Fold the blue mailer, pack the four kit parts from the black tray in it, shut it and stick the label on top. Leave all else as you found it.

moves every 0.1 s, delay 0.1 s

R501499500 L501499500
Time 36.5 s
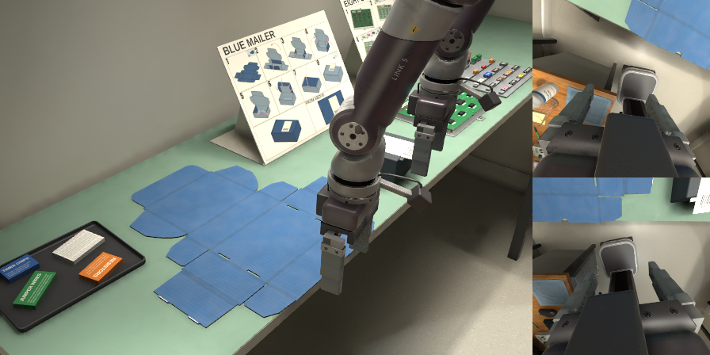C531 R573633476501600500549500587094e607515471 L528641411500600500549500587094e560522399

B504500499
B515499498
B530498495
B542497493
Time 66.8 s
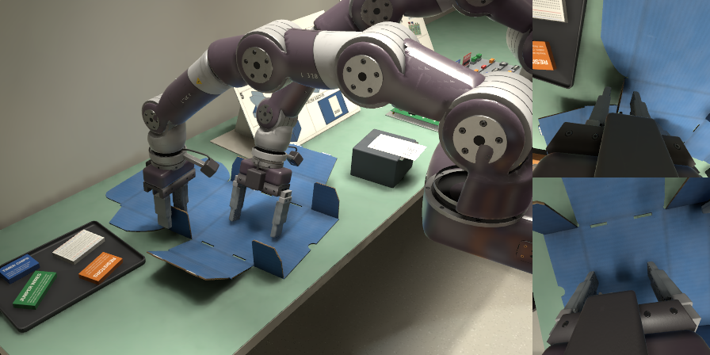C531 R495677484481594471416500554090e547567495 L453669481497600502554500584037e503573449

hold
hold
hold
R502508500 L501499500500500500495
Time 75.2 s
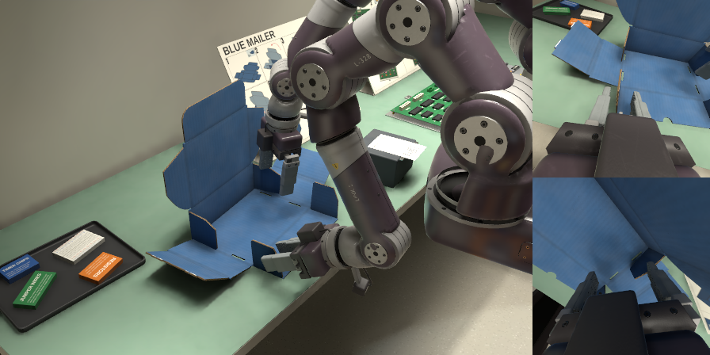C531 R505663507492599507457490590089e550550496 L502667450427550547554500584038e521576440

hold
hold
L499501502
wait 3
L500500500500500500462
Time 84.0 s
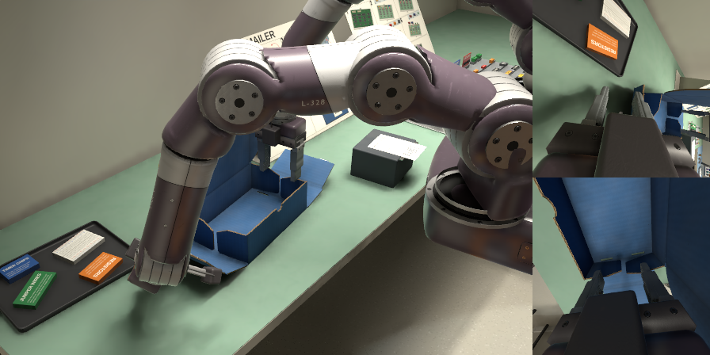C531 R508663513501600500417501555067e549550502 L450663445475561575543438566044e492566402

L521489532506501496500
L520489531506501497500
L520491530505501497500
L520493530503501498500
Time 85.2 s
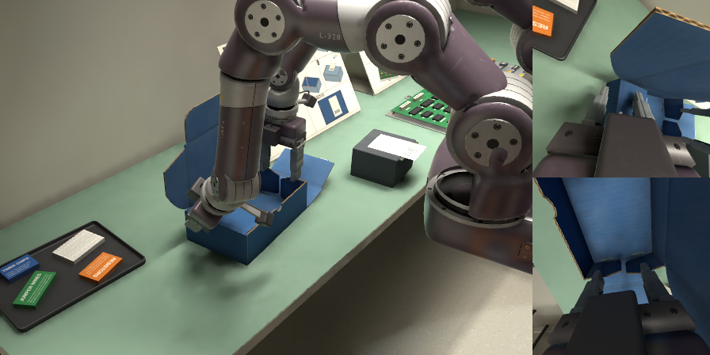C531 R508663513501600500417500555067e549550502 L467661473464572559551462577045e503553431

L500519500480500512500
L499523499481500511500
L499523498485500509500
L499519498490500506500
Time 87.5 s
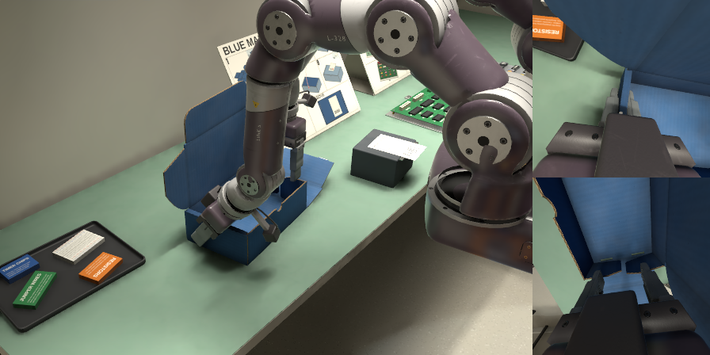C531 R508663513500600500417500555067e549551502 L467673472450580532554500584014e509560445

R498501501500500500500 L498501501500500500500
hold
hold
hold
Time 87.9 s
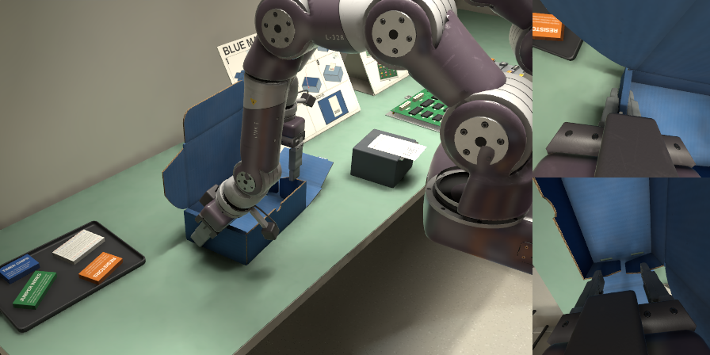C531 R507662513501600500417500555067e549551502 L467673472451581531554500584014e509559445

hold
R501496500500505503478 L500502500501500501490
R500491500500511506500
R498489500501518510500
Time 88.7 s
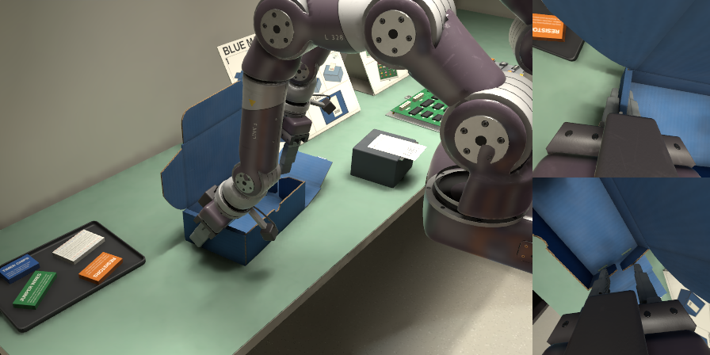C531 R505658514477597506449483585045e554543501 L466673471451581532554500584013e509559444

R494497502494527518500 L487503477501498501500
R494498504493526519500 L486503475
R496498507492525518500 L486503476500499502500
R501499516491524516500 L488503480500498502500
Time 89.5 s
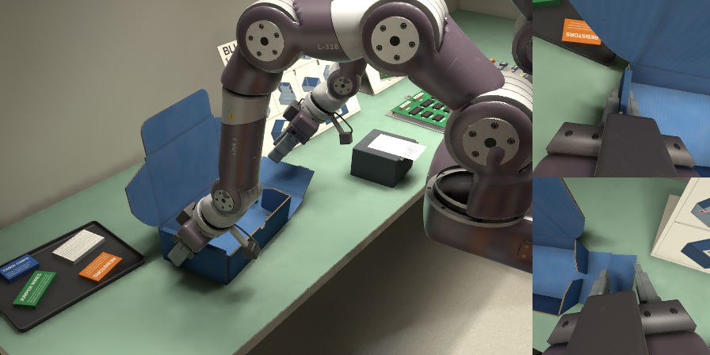C531 R507658529442580515526500597045e560545509 L458673457450581529551500586012e503559433

R510524539485518508500
R504525527488516507500
R500521514492511504500
R499512505496506502500
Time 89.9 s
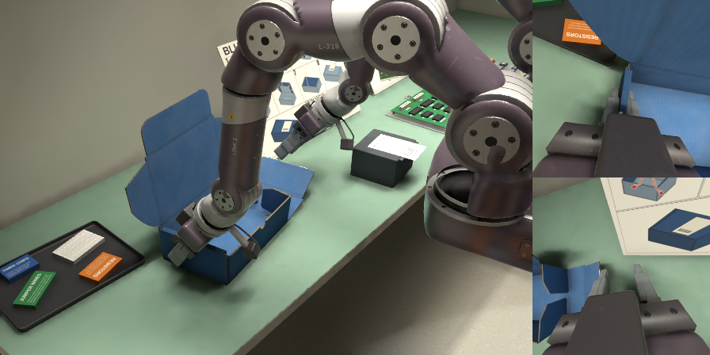C531 R511668543438577514547522585045e562555523 L458673457450581529551500586012e503560433

hold
hold
hold
hold
hold
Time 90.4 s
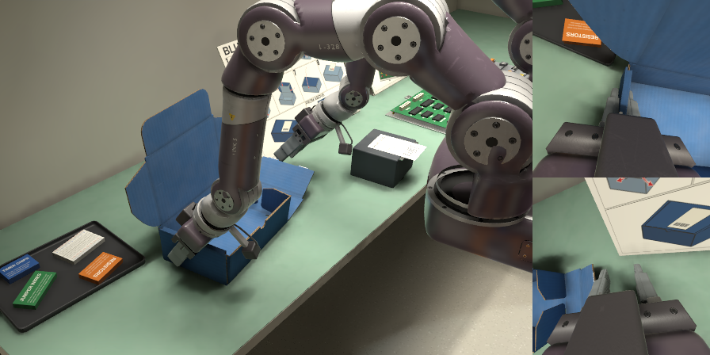C531 R511669544437576515549525583045e562558525 L458673457450581529551500586012e503560433

R498500499
R497500499
R497500498
R498500498
hold
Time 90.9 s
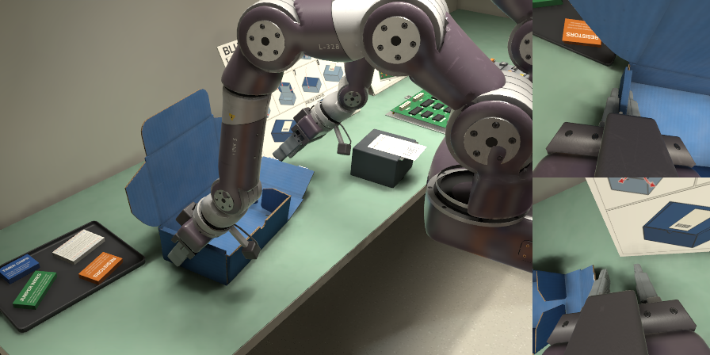C531 R510669544437576515549525583045e561558524 L458673457450581529551500586012e503560433

hold
R500490496503496498515
R501479490507492496500
R498472479511487494500
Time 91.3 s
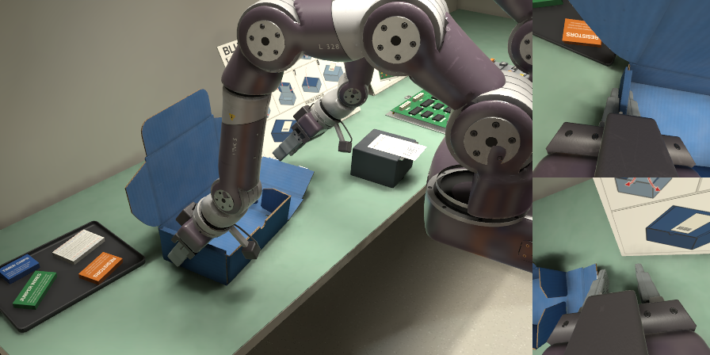C531 R510667543438577515546521586060e562557524 L458673457450581529551500586012e503560433

R494471467514482492500
R487479457514482492500
R481491452512483492500
R480497453511480490500
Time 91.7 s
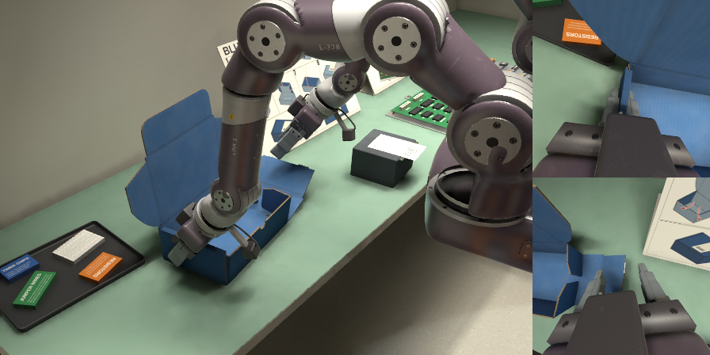C531 R507656528443580516525499597060e562545512 L458673457450581529551500586012e503560433

R482498458510476488500
R487498466509475486500
R490500473509474484500
R492500478507472482500 L500509499
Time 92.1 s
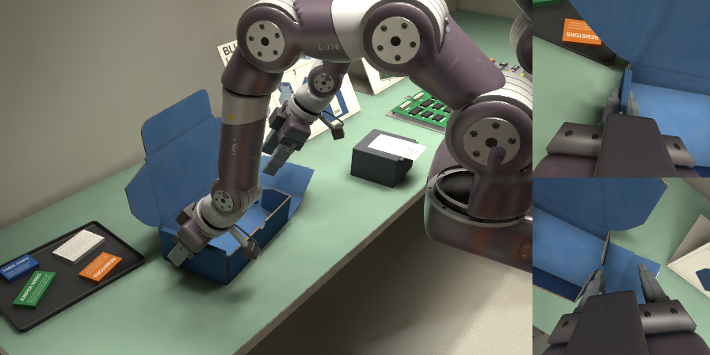C531 R500656512455589510488483598060e558543500 L458673457450581529551500586012e503560433

R494500480506472482500
R495500481505472483500
R495500483504472483500
R495501484502472483500
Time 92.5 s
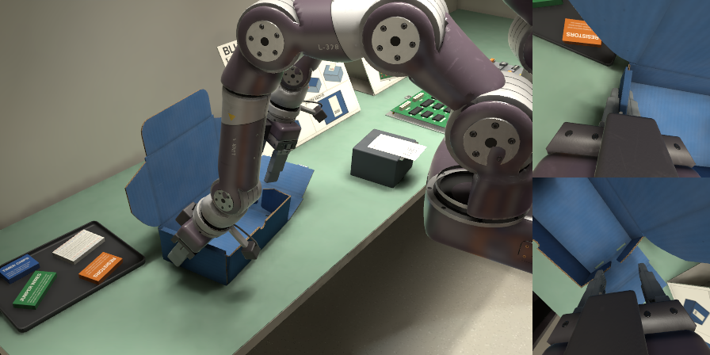C531 R498656504477597503443484581060e553544496 L458673457450581529551500586012e503560433

R497502487500474484500
R498503492500479488500
R499504497500485492500
R500503499500492496500
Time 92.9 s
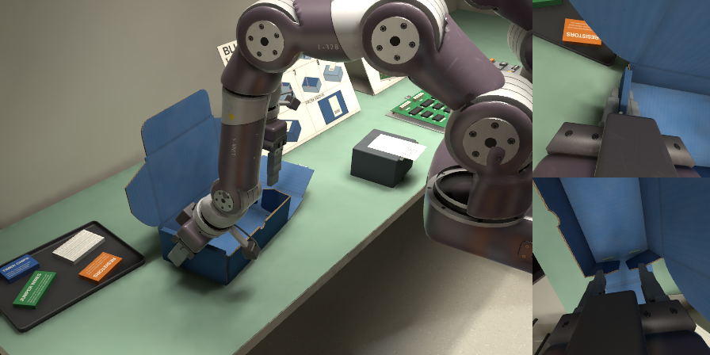C531 R496657499498600500417498555060e548551493 L458673457450581529551500586012e503560433

hold
R500499500
hold
hold
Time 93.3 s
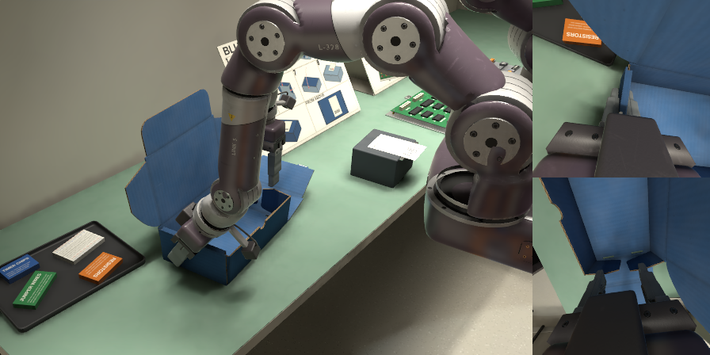C531 R497657499500600500414500551060e547552493 L458673457450581529551500586012e503560433

hold
Re495497499
hold
hold
R500505499501500499530 L500509499501500501509
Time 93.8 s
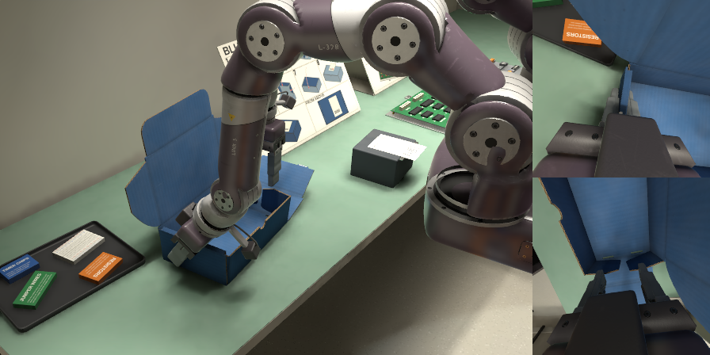C531 R496657499500600500414500552060e546552493 L458673457450581529551500586012e503560433

R500509499
R499510499
R499509499 L499508499501501502509
R500510500
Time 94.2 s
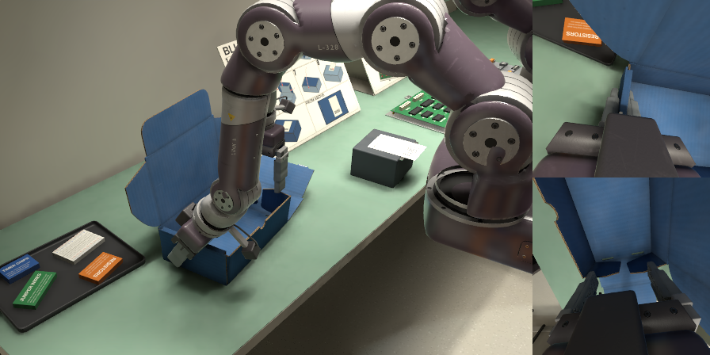C531 R496661499501600500414500552090e545554493 L458674457450582529551500586013e503560433

R500509500
R500510500
hold
hold
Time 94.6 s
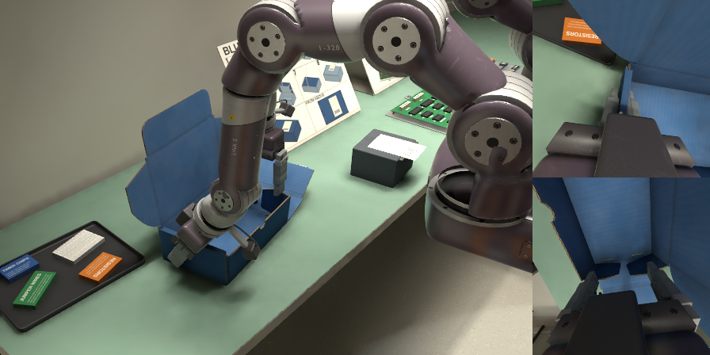C531 R496662499500600501414500552089e545556493 L458674457450582529551501586014e503560433

R500511500500500500479
hold
hold
hold
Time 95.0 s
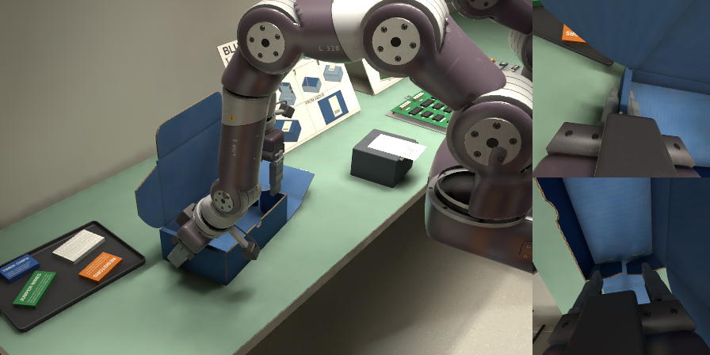C531 R496663499501600501414501552070e545556493 L458674457450582529551501586014e503560433

hold
hold
L499509500503501504500
L498511501505501507500
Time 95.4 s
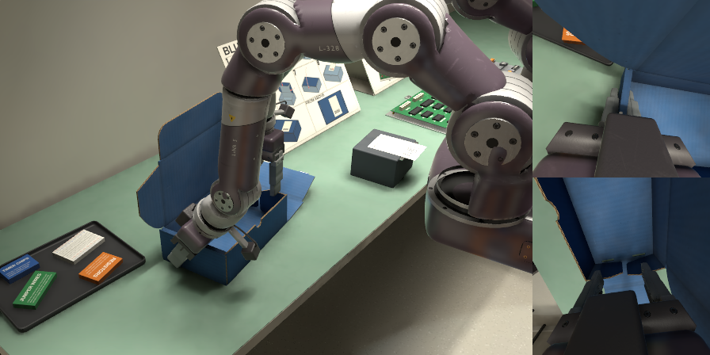C531 R496663499501600500414501552070e544557493 L458674457450582529551501586014e503560433

L499513501505501507500
L500515500505501507500
hold
R498501500500500500500 L498501500500500500500
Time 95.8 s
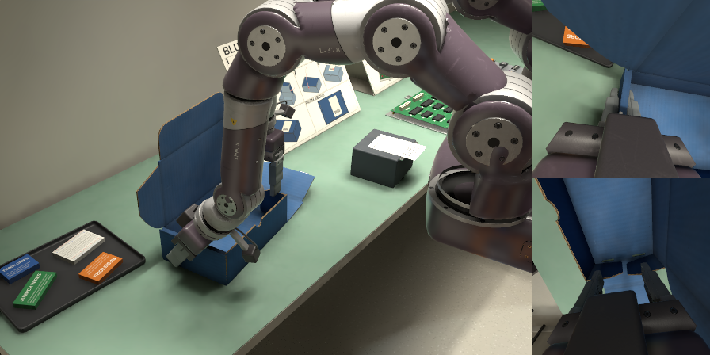C531 R496663499501600500414501552069e544557493 L457674457447579531551500586014e503561433

hold
hold
hold
hold
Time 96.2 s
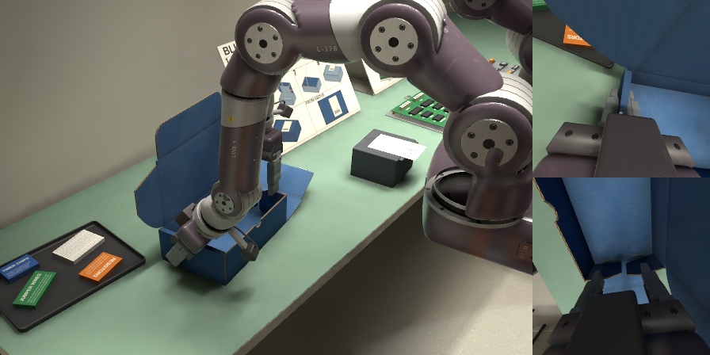C531 R496662499501600501415501552068e545556493 L457673457448580530551500586014e503560433

R501496500
R501490500
R501488500
R501491500
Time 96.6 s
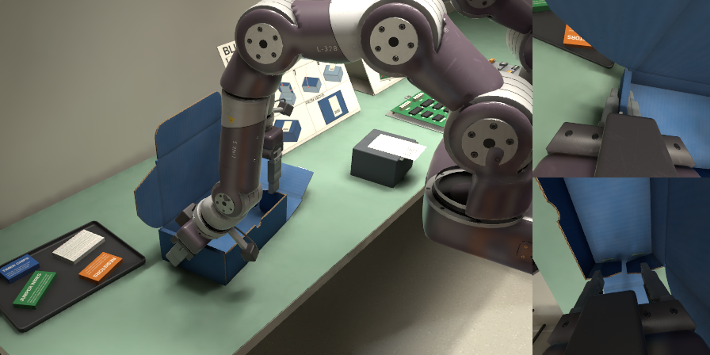C531 R496661499501600500414501552068e545555493 L457673457448580531551500586014e503560433

R501496500
R500498500
hold
hold
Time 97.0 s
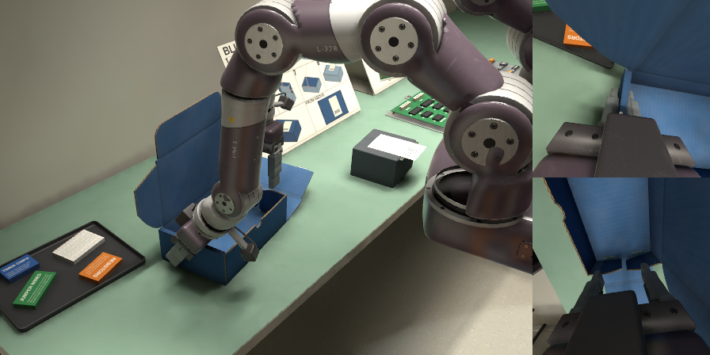C531 R496658499501600500414501552068e546553493 L457673457448580531551500586014e503560433

hold
hold
R502500501
hold
hold
R501500500
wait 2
R501499501499505503477 L499506501501500501490
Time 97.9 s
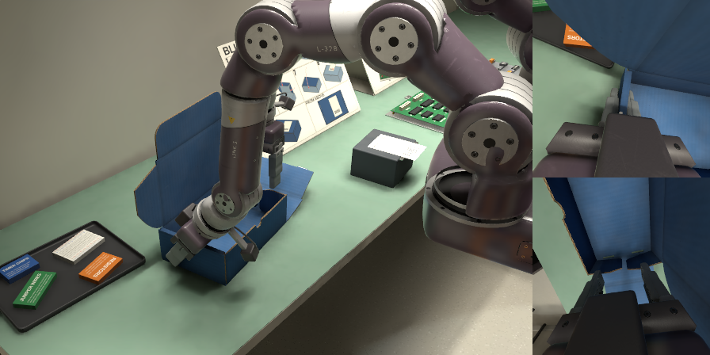C531 R496658499501600500414501552068e546553493 L457673457448580531551500586014e503560433

R501498502498512506500 L499509501
R502498505499519511500
R501499510500524514500 L499509500
R502499514499527516500
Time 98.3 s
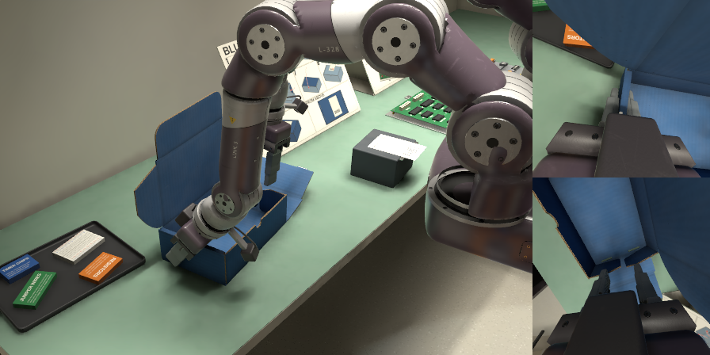C531 R497657501488599500428491569045e548549494 L457673457448580530551500586013e503561433

R503499515498528517500
R504499516496528517500
R503498517495527517500
R504498520494527517500e507497510
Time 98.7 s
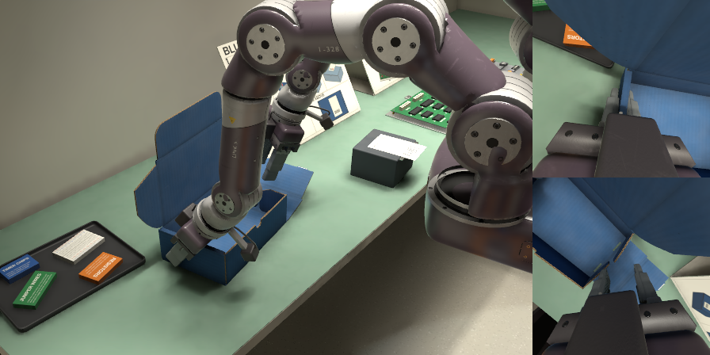C531 R499657508464593506467481593045e554544497 L457673457448580530551500586013e503561433

R505499522492526516500e506500512
R508500528490525516500e507503517
R512501534490524515500e508506523
R515503541489522511500e509506529
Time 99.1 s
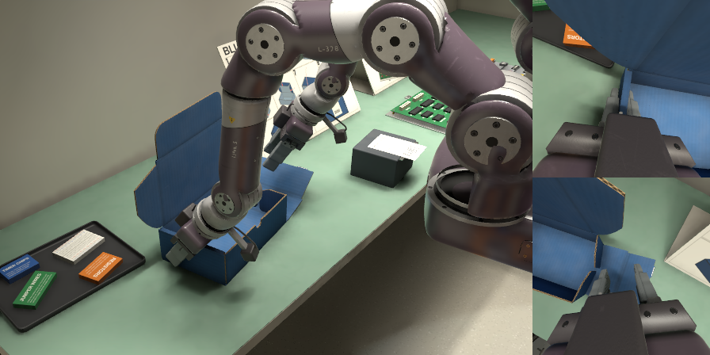C531 R503657519446583513509491599045e557543503 L457673457448580530551500586013e503560433

R516506546488519508500e510508536
R514516545485518507500e508518540
R510523539484518508500e505526538
R505524527487516507500e501527528
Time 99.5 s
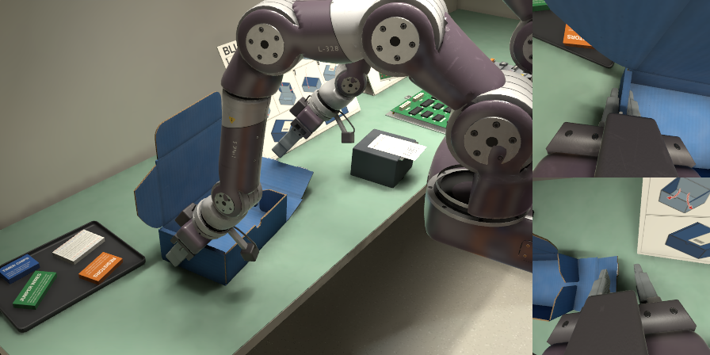C531 R509662538439578512538515591045e561548518 L457673457448580530551500586013e503560433

R500520515491512505500
R499512505496507502500 L499509500501500501500
hold
R500500499500500500500
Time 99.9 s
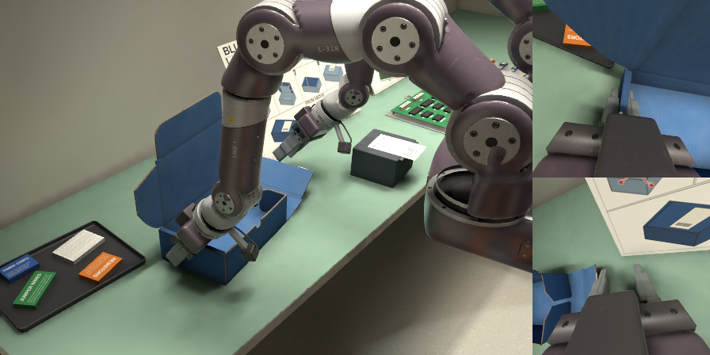C531 R510669544436576513550528582045e561557526 L457673457448580530551501586013e503560433

R499500500
hold
hold
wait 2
R498500499
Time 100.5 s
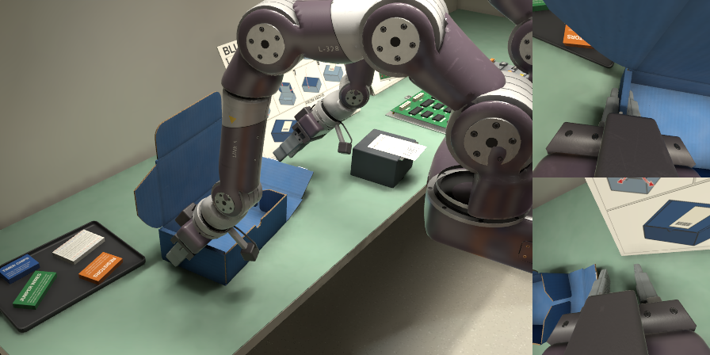C531 R510669544436576513550528582045e561557526 L457673457448580530551501586013e503560433

R497500499
hold
hold
hold
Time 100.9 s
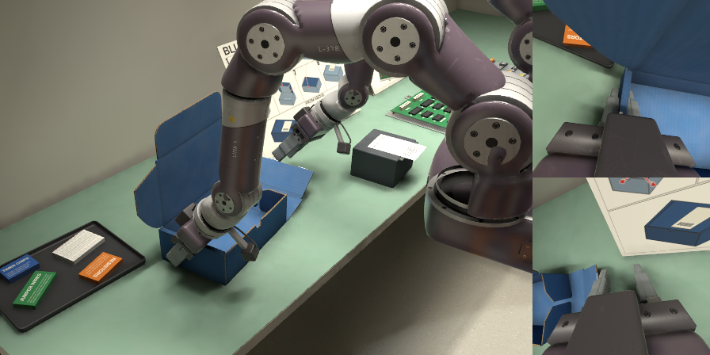C531 R510669543436576513550528582045e560558526 L457673457448580530551501586013e503560433

R497506497498500501500
R493511494496499503500
R491505489490499506500
R490495484485500509500
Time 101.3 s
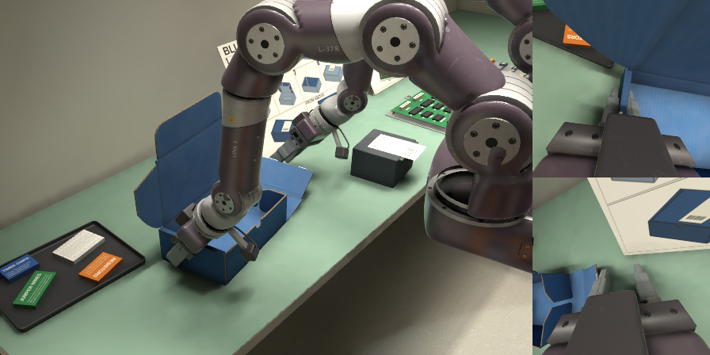C531 R508672542433574508548534581045e560561526 L457673457448580530551501586013e503560433

R489488482482500511500
R487484479482499511500
R485483475486499508500
R483485471490500505500
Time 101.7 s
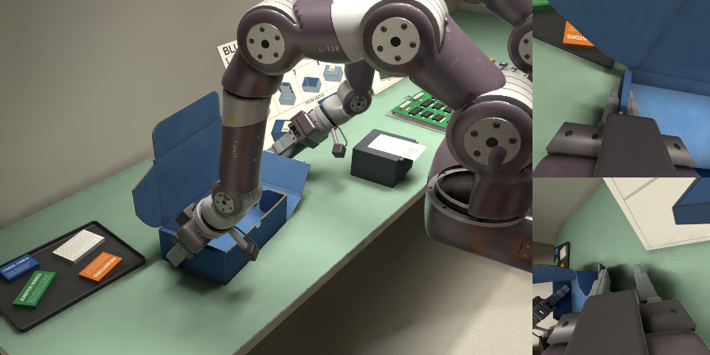C531 R503666534423563491541560569045e560562529 L457673457448580530551501586013e503560433

R481487467493500505500
R479489466494499505500
R480490468494499503500
R481492468496500502500
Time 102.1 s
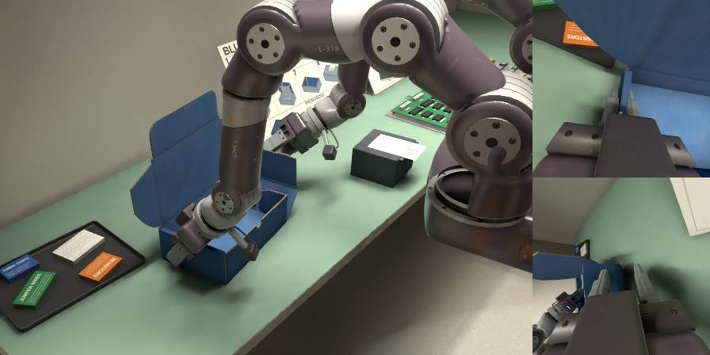C531 R495660520419556484536570562045e556560522 L457673457448580530551501586013e503560433

R481495468500500500500
R482498470505499497500
R486503477511499493500
R490507484516500490500
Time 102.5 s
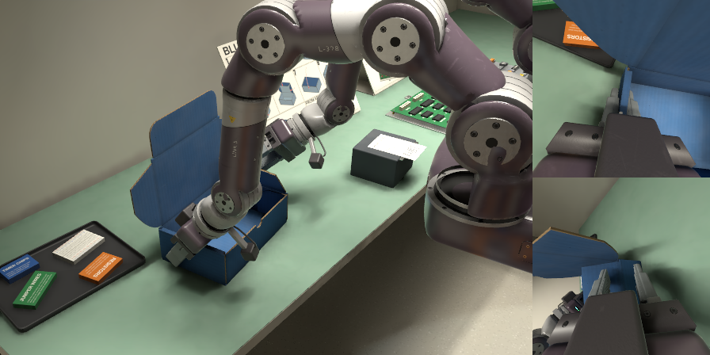C531 R488658508420558486538567564045e551558511 L457673457448580530551500586013e503560433

R494509490519500489500
R497511494520500488500
R498512497520500488500
R499514498520500488500
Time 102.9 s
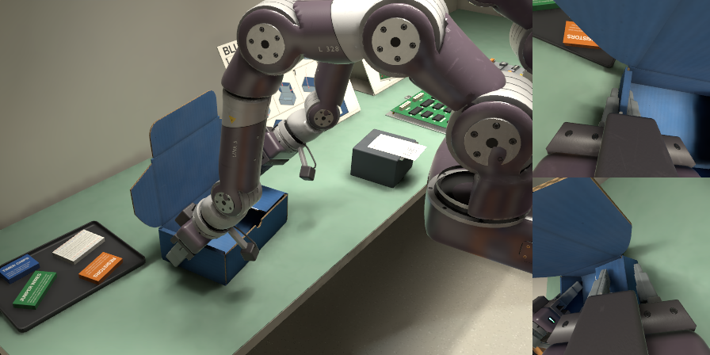C531 R485662504430572505547540579045e549555498 L457673457448580530551500586013e503560433

R499518499520500488500
R500522500518500488500
R502523501515500490500
R502521502511500493500
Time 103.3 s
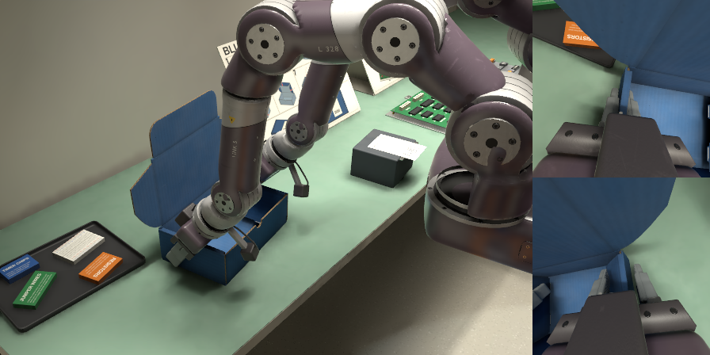C531 R485670504443578525550509586045e545559488 L457673457448580530551500586013e503560433

R502513503
R501504502
hold
hold
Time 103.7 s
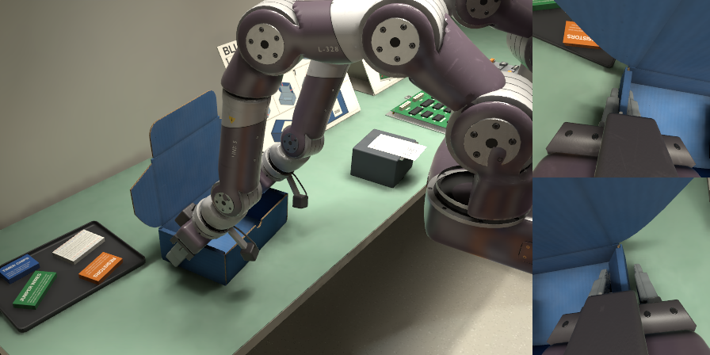C531 R486674504447579531551500586045e543564486 L457673457448580530551500586013e503560433

R500501501500500500460
R500501501500500500460
R500501501501500500460
R500503502501501500490
R500502501501500500490
